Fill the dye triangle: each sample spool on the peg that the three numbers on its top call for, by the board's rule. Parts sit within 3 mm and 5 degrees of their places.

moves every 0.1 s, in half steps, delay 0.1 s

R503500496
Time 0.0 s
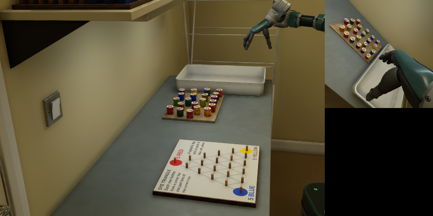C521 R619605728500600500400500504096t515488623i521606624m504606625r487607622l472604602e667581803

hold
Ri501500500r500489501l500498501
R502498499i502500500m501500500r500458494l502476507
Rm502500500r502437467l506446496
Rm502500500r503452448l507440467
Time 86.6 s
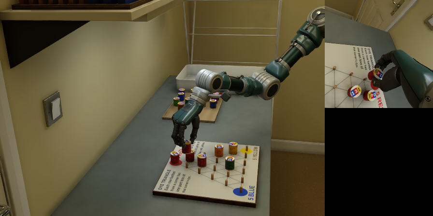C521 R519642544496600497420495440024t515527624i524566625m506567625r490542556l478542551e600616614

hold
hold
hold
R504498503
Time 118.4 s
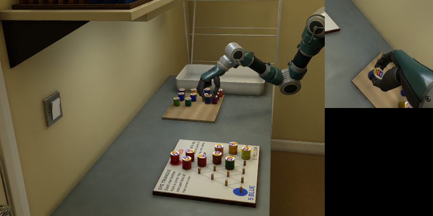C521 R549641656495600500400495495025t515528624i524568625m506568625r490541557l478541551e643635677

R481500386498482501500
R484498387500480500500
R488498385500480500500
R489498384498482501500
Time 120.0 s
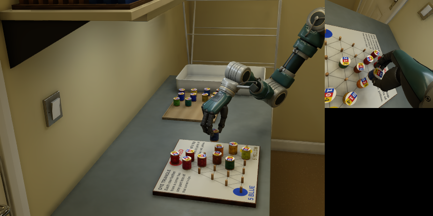C521 R546641561496600497418495444025t515528624i524568625m506568625r490542556l478542551e614632633

R524498389500482500500
R524500398498480501500
R521500410498482501500
R516502435498484501500e489480465
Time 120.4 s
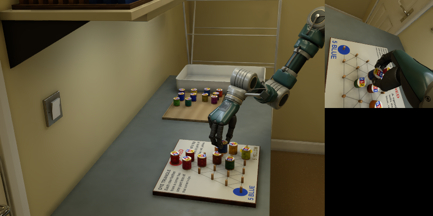C521 R550641539496600497426495433025t515528624i524568625m506568625r490542556l478542551e612628619

R511502456498488501500e482480487
R506504481t500513497i499494499r499501500e485488501
hold
R503500501500500500500
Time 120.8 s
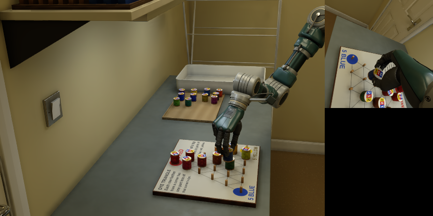C521 R552642528496600496431495427025t515528624i524568625m506568625r490542556l478542551e610625615

hold
hold
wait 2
R506498503
hold
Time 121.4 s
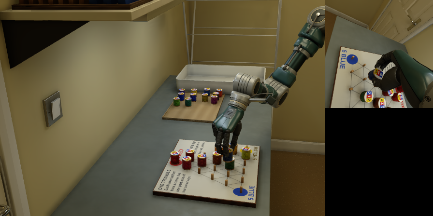C521 R552642529496600496431495427025t514528624i524568625m506568625r490543556l478542551e609625615

hold
hold
R504518498
R504538498
R506548499
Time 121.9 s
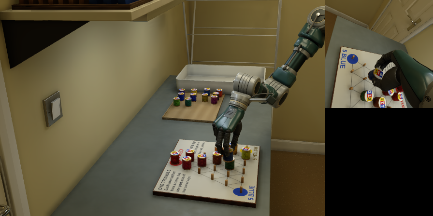C521 R552643529496600496431494427025t514528624i524568625m506568625r490543556l478542551e610625615

R504542500
R504536500
R503532501
R502526499
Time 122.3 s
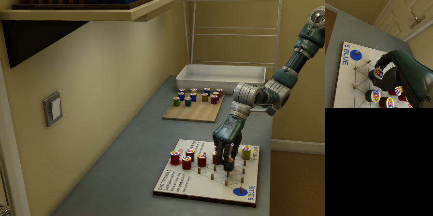C521 R553652529496600496431495427025t514528624i524568625m506568625r490543556l478542551e612628616

R503524501
R503518501
R503512501
hold
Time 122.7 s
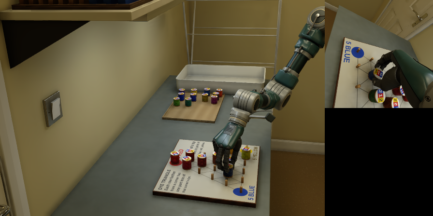C521 R552657529496600496431495427025t514528624i524568625m506568625r490543556l478542551e613629617

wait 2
Rt501506499i500497500m500496499
R504500498500502500500t500501500i500499500m500499500
Rt500499500i500501500m500501500
R504496500500504500500t500499500i500502500m500502500
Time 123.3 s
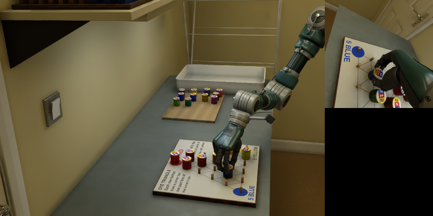C521 R552658529496600496431495428026t514527625i524568625m506569625r490543556l478542551e614629617

R503480501t500498500i500503500m500503500
R500460504t500498500i500503500m500503500
R495436525501504502500t500495500i500504500m500504500r500498503l501498502
R491428552501508502500t501495500i500502500m500502500r501497504l500499503
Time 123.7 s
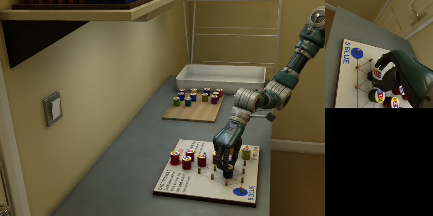C521 R552654529496600496430495429032t514525625i524571625m506572625r490543556l478542551e613628617

R483428581500512500500r500500505l501498506
R480436596500512500500r500500504l500499504
R478440606500512500500l500500502
R479444608502512499500r500500502l500500502
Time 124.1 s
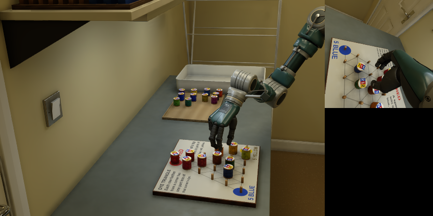C521 R549641543496600496425494434038t515520625i524573625m506574625r490541562l478540556e610628624

R478446610502512499500r500500502
R480450609502512499500r500500502
R481452611500512500500r500500502l501500501
R485456614500512500500
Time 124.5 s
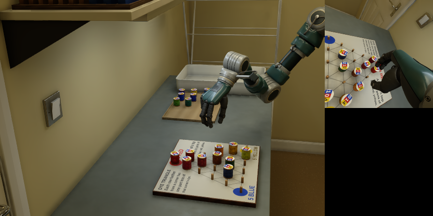C521 R544630565495600497420494440038t515520625i524573625m506574625r490541564l478540558e607627637

R488460616500512500500r500499501l500500501
R490464616502510499500
R493468616502510499500
R494472620500512500500
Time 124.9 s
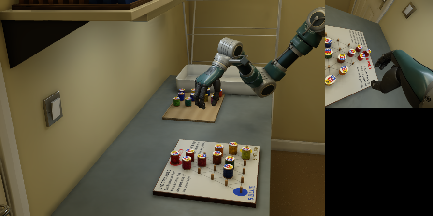C521 R540622588495600497415494447038t515520625i524573625m506574625r490540566l478540559e607626651

R500480622500512500500
R504486622500512500500
R509494622502512499500
R512500622502512499500
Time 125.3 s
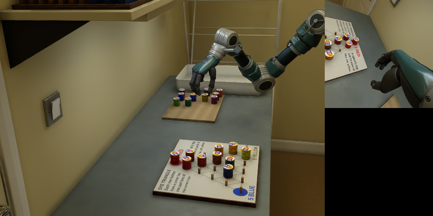C521 R539618612495600497411494454038t515520625i524573625m506574625r490540566l478540559e611625665

R517508620502512499500
R521516620500512500500
R525522618500512500500e563520530
R527528617500512500500e562520524
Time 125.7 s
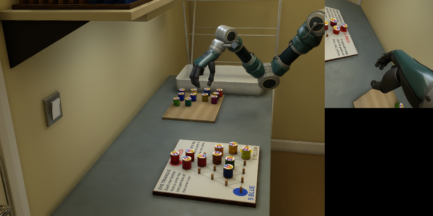C521 R542620636495600498408494461038t515520625i524573625m506574625r490540566l478540559e621627675

R529534613502512499500e565518521
R533538611502512499500
R535540610502512499500
R536544610502512499500
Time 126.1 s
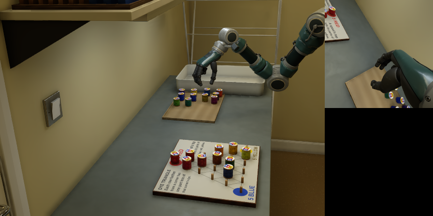C521 R547626660495600498405495469038t515520625i524573625m506574625r490540566l478540559e634630679

R539548606500512500500
R541550605501512502500
R540554603501512502500
R539554601502512499500
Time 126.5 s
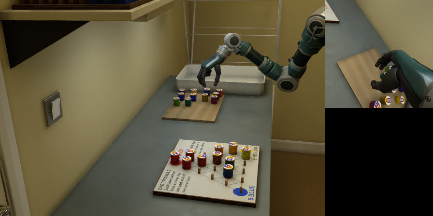C521 R554635682495600498403494477038t515520625i524573625m506574625r490540566l478540559e647633682

R535552590502512499500
R532548576502512499500
R525540552500510500500
R515530533500506500500
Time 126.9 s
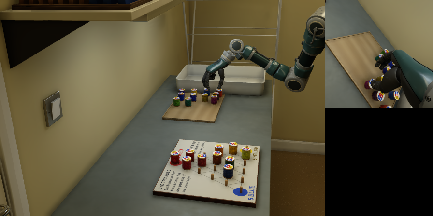C521 R561646700495600499401495485038t515520625i524573625m506574625r490540566l478540559e657633682

R506516512
hold
hold
hold
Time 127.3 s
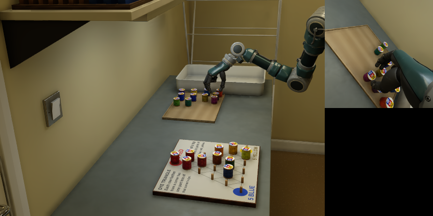C521 R563650705495600499401495488038t515520625i524573625m506574625r490540566l478540559e659633682

hold
R499498498
R498498496
R498498496500502500500
hold
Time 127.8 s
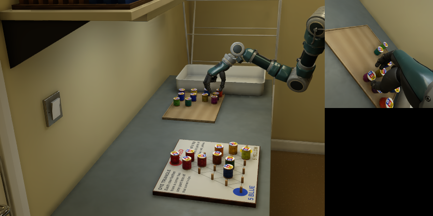C521 R562650705495600499401495488038t515520625i524573625m506574625r490540566l478540559e659633682

hold
R501500497
hold
R501508497
R501524497
R501538497
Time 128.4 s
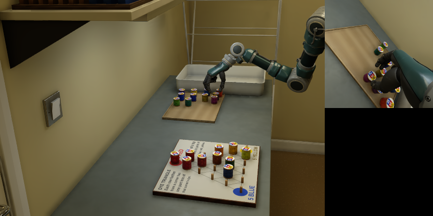C521 R562651705495600499401495489038t515520625i524573625m506574625r490540566l478540559e659634682

R501540497e501510484
R501534497e499510485
R501524497
R502514499
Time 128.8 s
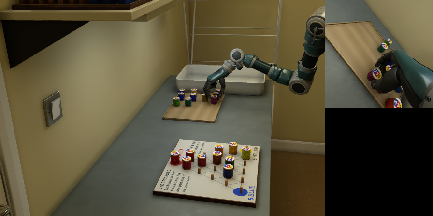C521 R562659705495600499401495489038t515520625i524573625m506574625r490540566l478540559e659636679

hold
hold
hold
R501498497500498500500t500506500i500494500m500495500
Rt500512500i500489500m500489500
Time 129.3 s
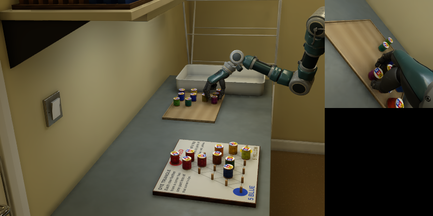C521 R562660705495600499401495489038t515520625i524573625m506574625r490540566l478540559e660636678

Rt500506500i500494500m500494500
R502500499501498502500t500505498i499498499m500498499
Rt501511497i499497499m500497498r500500497l501500498
R502496499500496500500t501515496i499495499m500495498
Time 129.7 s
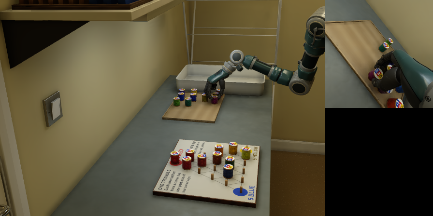C521 R562660705494600499401494487026t515526624i524567625m506568625r490540566l478540559e660636679

R501480497t501513497i499494499m500494498r500500497l501501497
R499458498t501513497i499492498m500492498r500500497
R496430493500496500500r500500497l500500498
R493412481500494500500r500500497l500500498
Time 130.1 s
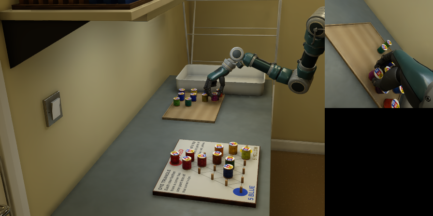C521 R562655705495600499401494485024t515527624i524566625m507568625r490540562l479540556e659635680

R480422448502492499500t501514496r500500497l500500498
R467448414500490500500
R456474390500490500500i499494498r500501498l500501498
R454490384500490500500e454510472
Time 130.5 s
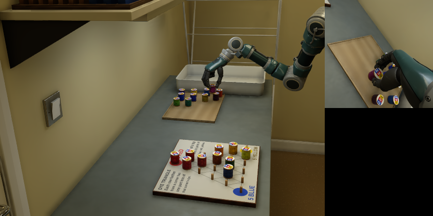C521 R557641693495600499402495479024t515527624i524566625m507568625r490540559l479540553e654632684

R453498383500492500500
R455500383500492500500r500501499l500501498
R457498383500490500500
R460498383500490500500
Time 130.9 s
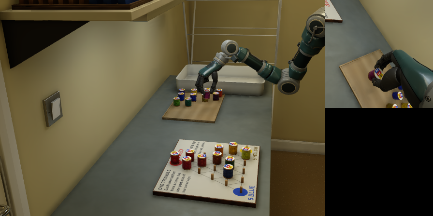C521 R548641670495600499404495474024t515527624i524566625m507568625r490541557l478542551e645634678

R462498382498490501500m499493497r499501499
R464500382498490501500
R465498381499490503500
R468498381501492502500e449502450
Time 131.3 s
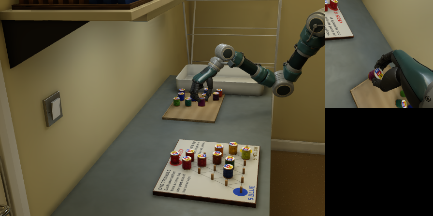C521 R540641646495600498406495467024t515527624i524566625m506567625r490542556l478542551e635635671

R472498381500492500500e451502444
R476498380500490500500
R478498379498490501500
R480498380498490501500
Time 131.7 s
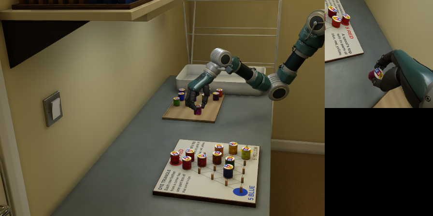C521 R534641622495600499408495461024t515527624i524566625m506567625r490542556l478542551e625635661

R484498378498492501500
R487498379501492502500
R488498378500490500500
R490498377498490501500
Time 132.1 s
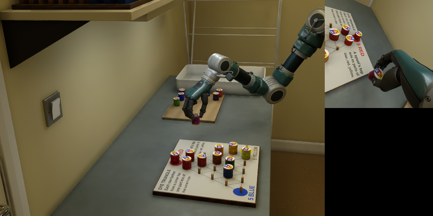C521 R531641598495600499410495456024t515527624i524566625m506567625r490542556l478542551e617633648

R493498378498490501500
R496498378498492501500
R497498377500492500500
R499498377499490503500
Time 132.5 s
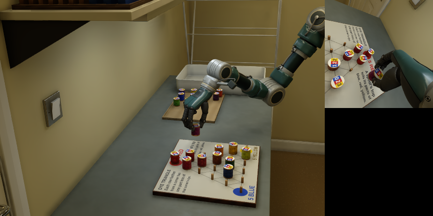C521 R529641573496600498413495450024t515527624i524566625m506567625r490542556l478542551e611630633

R501498376499490503500
R501498380498490501500
R503498388500492500500
R502500404500492500500e478462448
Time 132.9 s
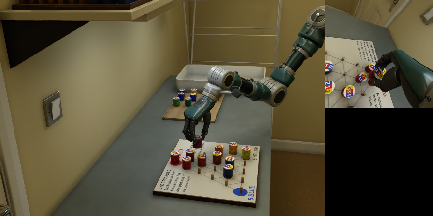C521 R529641548496600497417495444024t515527624i524566625m506567625r490542556l478542551e608625617

R503502428498492501500e482468469
R502502456498494501500e488478481
R504502478
hold
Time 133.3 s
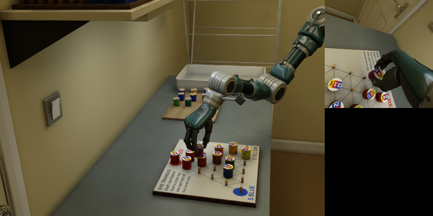C521 R529642535496600497420495440024t515527624i524566625m506567625r490542556l478542551e605618609

hold
hold
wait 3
R505498504
hold
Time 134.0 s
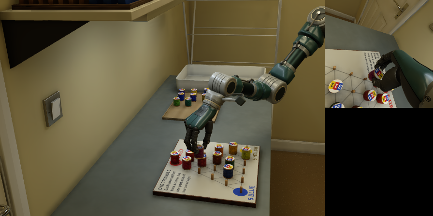C521 R529642535496600497420495440024t515527624i524566625m506567625r490542556l478542551e605618608

hold
hold
R503518496
R503538494
R504548495
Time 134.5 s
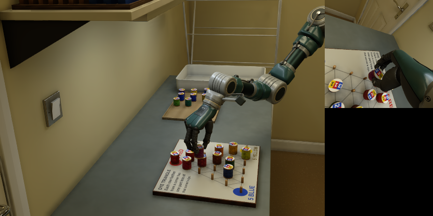C521 R529643535496600497420495440024t515527624i524566625m506567625r490542556l478542551e605619609

R504542498e500506509
R503536501e497504511
R503534501e493500513
R504528500e496498509
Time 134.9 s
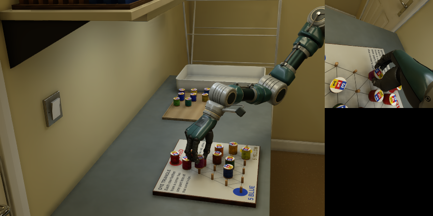C521 R529652534496600497420495440024t515527624i524566625m506567625r490542556l478542551e606620610

R503524501
R503516501
R502510499
hold
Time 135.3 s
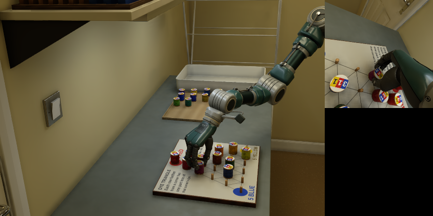C521 R529657534496600497420495440024t515527624i524566625m506567625r490542556l478542551e606620612

hold
R503498501
Rt500514497r500501500
hold
Rt500507498i500497499m500496499
